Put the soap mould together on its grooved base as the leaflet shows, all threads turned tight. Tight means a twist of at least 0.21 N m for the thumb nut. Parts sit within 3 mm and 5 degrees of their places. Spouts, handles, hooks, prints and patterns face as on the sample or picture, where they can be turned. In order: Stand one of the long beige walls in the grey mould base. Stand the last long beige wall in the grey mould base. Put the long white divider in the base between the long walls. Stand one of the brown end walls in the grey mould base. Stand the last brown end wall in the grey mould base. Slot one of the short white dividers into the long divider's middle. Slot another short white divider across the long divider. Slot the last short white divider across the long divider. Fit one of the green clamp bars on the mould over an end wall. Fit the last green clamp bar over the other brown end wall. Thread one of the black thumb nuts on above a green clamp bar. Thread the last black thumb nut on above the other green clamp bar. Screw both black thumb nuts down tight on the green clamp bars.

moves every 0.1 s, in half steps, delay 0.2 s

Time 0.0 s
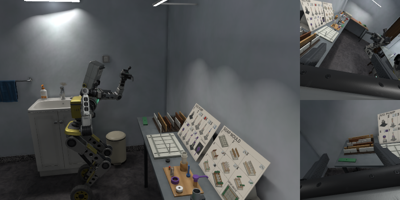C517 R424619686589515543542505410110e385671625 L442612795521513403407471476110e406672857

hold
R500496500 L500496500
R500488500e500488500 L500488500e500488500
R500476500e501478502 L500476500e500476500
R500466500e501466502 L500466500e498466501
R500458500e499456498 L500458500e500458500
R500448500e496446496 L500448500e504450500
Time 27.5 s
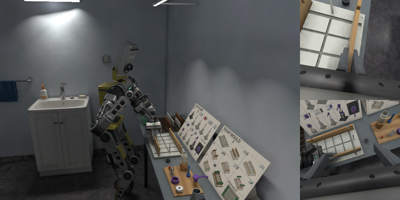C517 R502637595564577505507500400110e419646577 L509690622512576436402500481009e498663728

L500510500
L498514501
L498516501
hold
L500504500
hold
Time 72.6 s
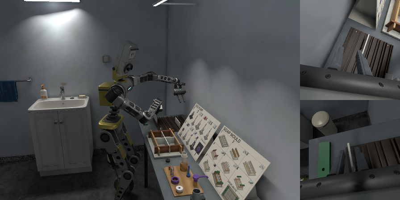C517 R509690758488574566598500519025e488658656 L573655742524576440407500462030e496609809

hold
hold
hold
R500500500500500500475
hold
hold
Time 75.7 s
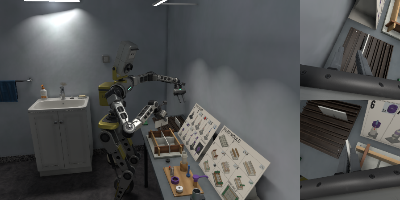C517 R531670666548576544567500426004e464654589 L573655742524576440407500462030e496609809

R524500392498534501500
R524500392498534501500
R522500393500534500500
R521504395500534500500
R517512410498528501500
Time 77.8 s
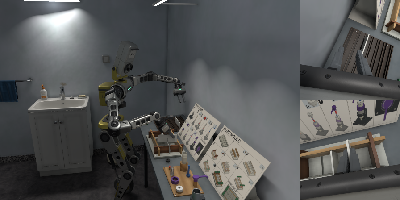C517 R543680616562577512519500402004e444646577 L573655742524576440407500462030e496609809

R498534501
R500534500
R500530500
R500526500
R500522500
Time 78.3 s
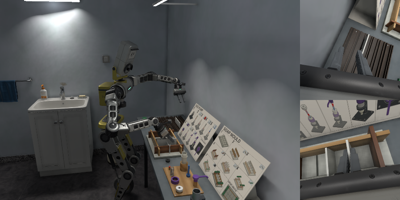C517 R542689616566574513519500402004e441649578 L573655742524576440407500462030e496609809

hold
hold
R500502500
hold
R500502500500500500521 L500500500500500500495
hold
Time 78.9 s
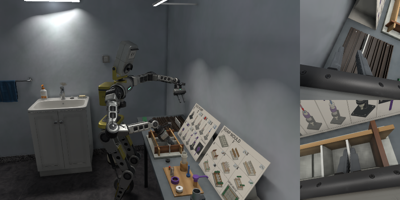C517 R542692616566574513519500402004e440650579 L573655742524576440407500462030e496609809

hold
hold
R500496500 L498502496500502500500
R500478500 L495512480500504500500
R500454500 L487522457499506498500
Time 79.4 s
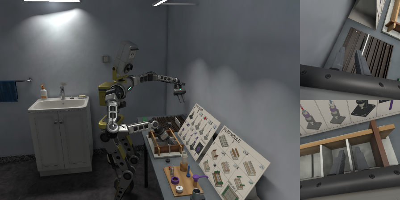C517 R542693616566574513519500402025e440650578 L573655742524576440407500463025e497609809

R502426499 L481536431497510499500
R500404500 L474548412497514499500
R500394500 L472552404497516499500
R499394498 L472552404495516498500e538518460
R500396491501494502500 L474562412495514498500
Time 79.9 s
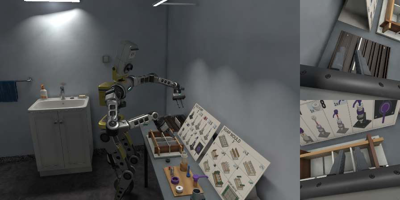C517 R542672616566574512519500402025e443643575 L567665723518575436404500473025e503613804

R500406482501484502500 L479568428497510499500
R497438468499474503500 L487562457498506501500
R494472458499468503500 L495548480
R495492455499464503500 L500526496
R494500458499466503500
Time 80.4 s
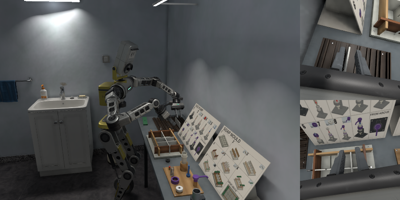C517 R541651609561576523536500407025e444633571 L563681707512573433402499481025e510620795

R496500466498474501500
R495500478498482501500
R498500487
R500500496500496500500
hold
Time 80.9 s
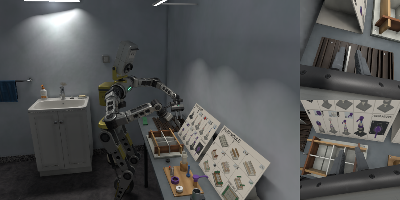C517 R540651601554577535555500416025e442631570 L563682707513573433402499481025e510620795

hold
L500514500
L499528498
L499540498
L499544498501502497500
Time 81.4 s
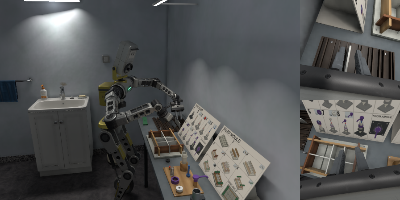C517 R540651601554576536555500417025e443631570 L563685707512573433402499481025e510622794

L497538499
L500526500500500500500
L500512500
hold
hold
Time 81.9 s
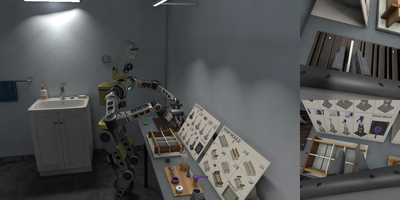C517 R540651601554576536555500417025e443631570 L562693706513573433402500482025e510626792

hold
L501500502500500500475
hold
hold
hold
L500496500
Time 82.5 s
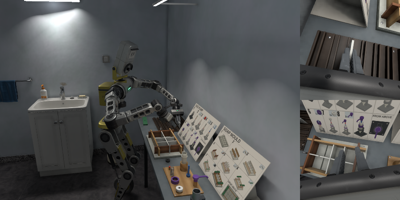C517 R540651601554576536555500417025e443631570 L562693706513573433402500482004e510626792

L500478500
L500456500
L499428498500498500500
L498410492500496500500e500444513
L494414479500486500500e502440508
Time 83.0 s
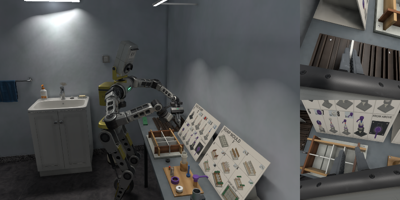C517 R540651601554576536555500417025e443631570 L562684706513573433402500481004e510621794

L488432463500476500500
L484462454503468501500
L482488451503466501500e520466469
R500502500 L481500449501464502500e521494467
L482502451499462503500e521512467
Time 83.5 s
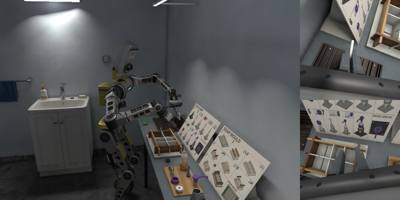C517 R540651601554576535555500417025e443631570 L559669697528574439409501460004e512607792

L484500450500462500500e526518458
L483498448500462500500e529518447
L483498448500462500500
L482500451500462500500
L482498451498462501500e524512423
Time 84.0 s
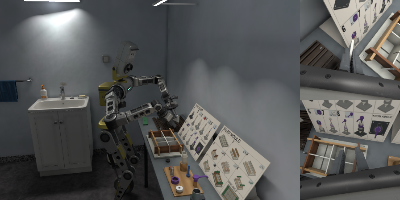C517 R540652601554577535555500417025e443632570 L554670683546575452428501431004e519612779

L480498452499462503500e521502413
L480500452501462502500e517500410
L478502453501464502500
L478500453501464502500
L478500453501462502500
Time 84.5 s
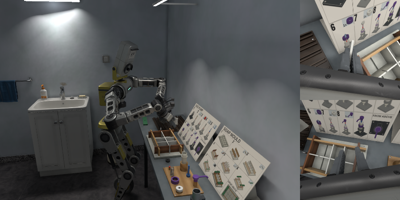C517 R540652601554577535555500417025e443632570 L548670669559575471456500410004e524614756

L477502451500462500500
L477500451500464500500
L477500454501464502500
L477500454501464502500
L476502452500464500500
